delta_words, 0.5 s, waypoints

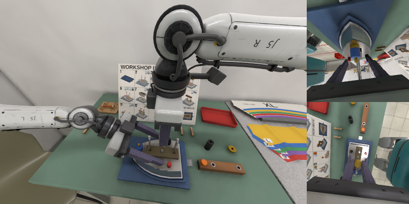R 32 276 176, 0 100 0, -11 0 -99, 27. L 23 353 175, 84 53 -10, 12 0 99, 78. Base. Camera 443, 0 63 78, 100 0 0

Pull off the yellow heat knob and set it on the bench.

R right 86 up 23 away 14 tipaway 0 close 27 L right 1 up 6 away 1 tipaway 2 tipleft 21 B499500500
